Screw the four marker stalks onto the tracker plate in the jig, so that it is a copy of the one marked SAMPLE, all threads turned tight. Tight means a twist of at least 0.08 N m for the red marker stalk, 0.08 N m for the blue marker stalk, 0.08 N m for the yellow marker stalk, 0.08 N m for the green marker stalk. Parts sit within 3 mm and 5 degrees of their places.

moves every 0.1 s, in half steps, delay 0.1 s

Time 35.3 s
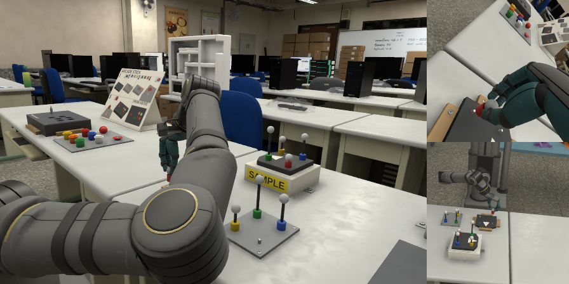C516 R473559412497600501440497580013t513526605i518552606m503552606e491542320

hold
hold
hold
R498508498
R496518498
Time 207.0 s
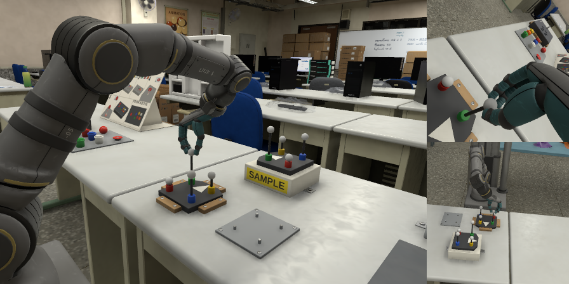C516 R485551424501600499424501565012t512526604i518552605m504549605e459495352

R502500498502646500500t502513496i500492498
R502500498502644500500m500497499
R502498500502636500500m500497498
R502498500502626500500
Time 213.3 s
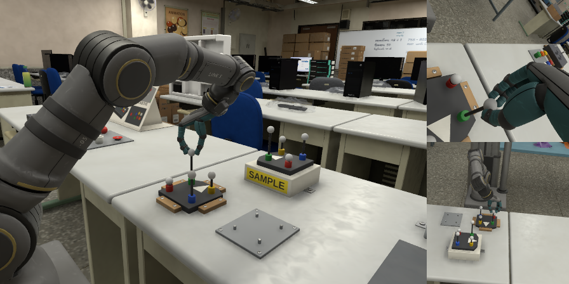C516 R485551424500600500406500534015t513525604i518554606m503551605e464500356

Rt500503499i500496499m500499499
R502500500t501508498i500493498m501499498
Rt500507499i500495499m501500499
R502500500500524500500t500507498i500495498m500498499
R500500500500566500500t500508498i500494498
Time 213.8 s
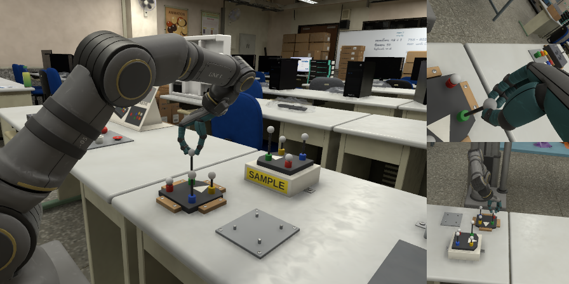C516 R485551424500600500406500535013t513526604i518552606m504550605e464500356

R500500500500606500500i499493498m500497499
R500500500500628500500t502508498
R500500500500638500500t502509498
R502500500500640500500t503511497i500493498
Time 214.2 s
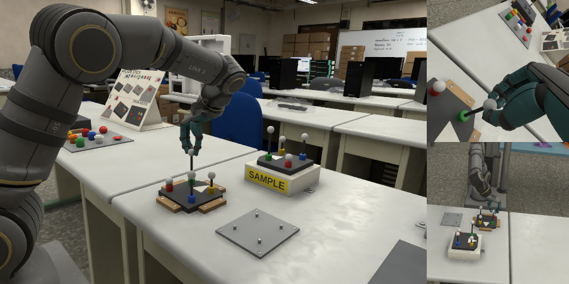C516 R485551424500600500440501580012t512525604i518551605m504549605e455492349

R500500500500638500500t503513496i500492497m500498499
R500500498502634500500
R500500500502626498500
R500500500502618498500m500497499
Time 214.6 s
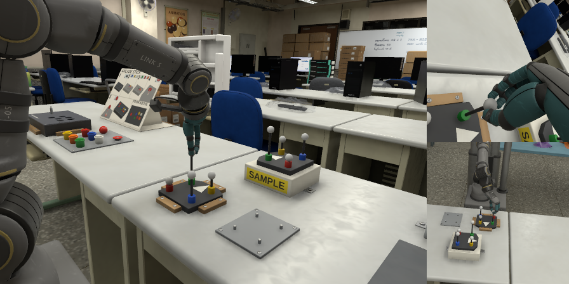C516 R485551424500600499516501599011t512526604i518552605m503549605e436486342

R498500502502608498500i499491497
R498500502502606498500
R498500504500608498500
R500498504500602498500t503508498i499493498m500498499
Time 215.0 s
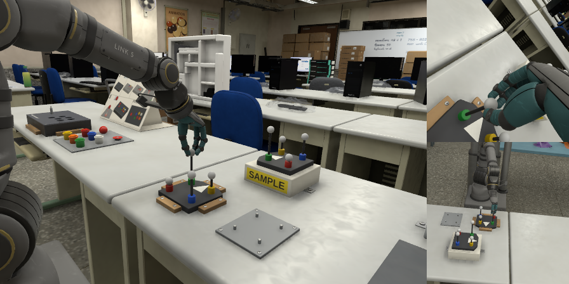C516 R485551424499600499571501570011t512527604i518552605m503549605e428485339

R504498504502574496500t501502500i500498500m500499500
Rt500499500i500501500m500501500
Rt500499500i500502500m500502500
Rt501499500i500503500m500502500
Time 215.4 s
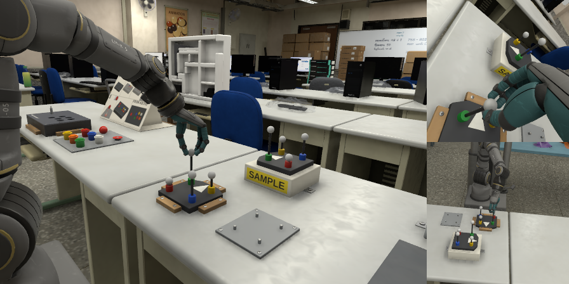C516 R485551424500600500593500537014t511525604i518552605m503550605e431485342

Rt501498500i500503500m500503500
Rt501495500i500505500m500507500
Rt502494500m500507500
Rt501496500m500506500
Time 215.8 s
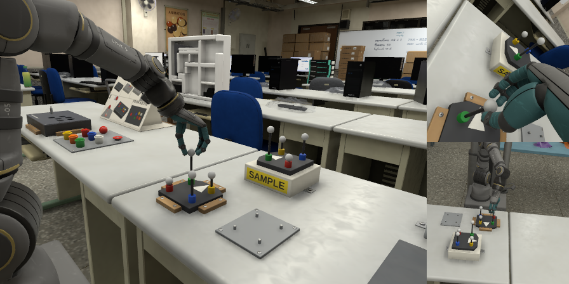C516 R485551424500600500593500537022t511521604i518557605m503555605e432485342

Rt501499500
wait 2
Rt500503500i500498500m501498500
R500500498t500505500i500497500m501499500
Rt500502500i500498500m500499500
Rt500504500i500495500m500496500
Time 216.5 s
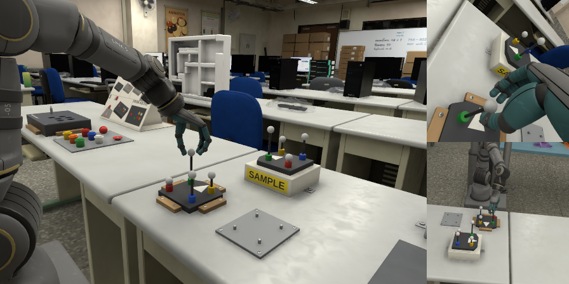C516 R485551424500600500593500537024t513521604i518557605m504558605e432485342

R502500500t500503500i500495500
Ri500495500m500496500
Rt500503500i500494500m500496500
Rt500498500i500496500m500496500
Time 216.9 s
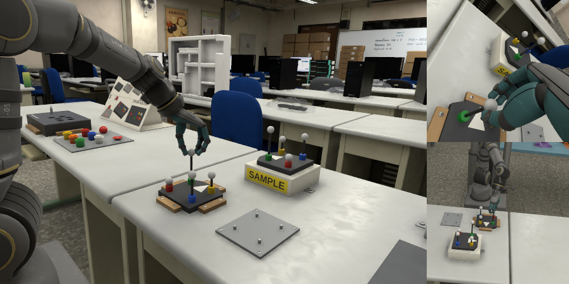C516 R485551424500600500593500537017t513524604i518552606m504554605e431485342

Ri500500499m500496500
Rm500495500
hold
Rm500495500
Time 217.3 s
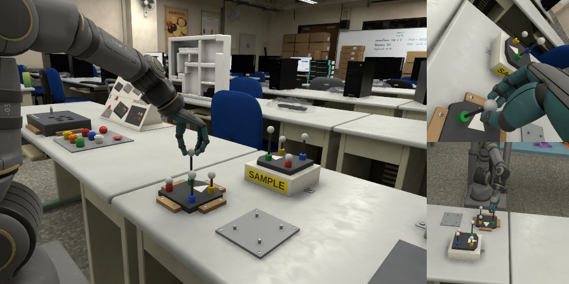C516 R485551424500600500593500537016t513522604i518552605m504550605e432485342

Rt501507499i499496499m500499499
Rt501513497i499493498m500497498
Rt501512497m500498498
R500500500500508500500t501512497i500493498m500496498
R502500498500542500500t501514496i500491497m500495498
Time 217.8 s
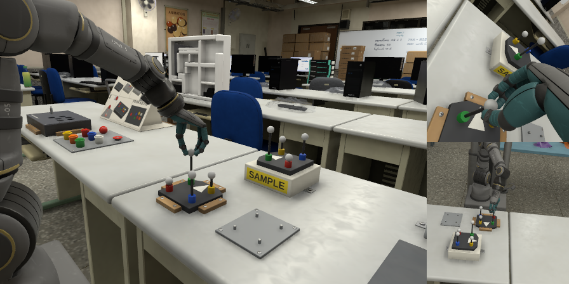C516 R485551424500600500593500537012t513525604i518551605m503548605e432485342

R502500500500582502500t501515496
R502500500500614500500t502515495i499490496m501494497
R502498500500622498500t503517494i499488496m501494497e589538580
R502500500498590496500t504520493i499487495m501493497
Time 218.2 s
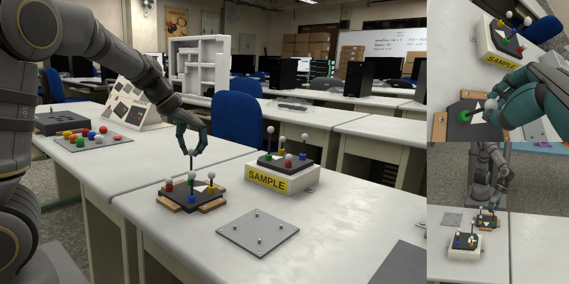C516 R485551424499600500600501501011t511526604i518550605m503548605e439487347

R502498500498550498500t505521492i499486494m500492496
hold
Rt507521492i498488495
R500498498500502500500
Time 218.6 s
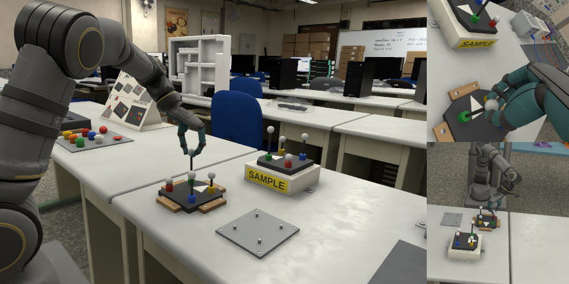C516 R485551424500600500593500463010t509526604i519549604m503549605e447491355

hold
Rt508520492
hold
R502498500500504500500
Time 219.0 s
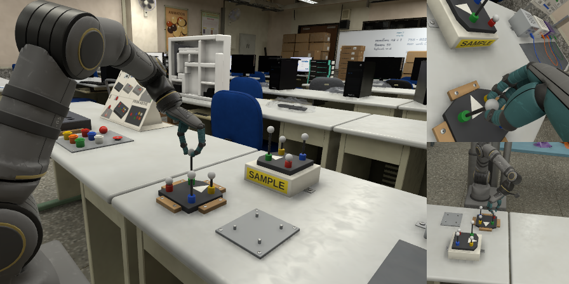C516 R485551424500600500593500462009t509527604i519549605m502549605e447491355

R502498500500512500500t509520492i498487494
R502498500500524500500
R500498500500532500500
R500500500500538500500
